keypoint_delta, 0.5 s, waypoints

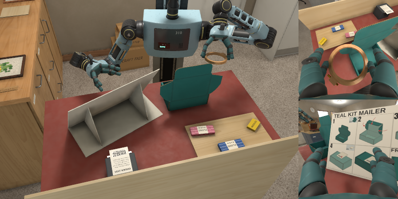R -197 835 937, 81 7 -59, -59 5 -81, 112, tips 19 -66 131, 19 66 131, -19 66 131, -19 -66 131. L 309 718 964, -10 72 -69, -99 1 15, 112, tips 19 66 131, 19 -66 131, -19 -57 132, -19 57 132. Base. Camera 975, 0 72 69, 100 0 0

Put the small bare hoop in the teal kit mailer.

R500500500499501500499501500 L380585474538516485540518551m500518503r500481503 B500500500
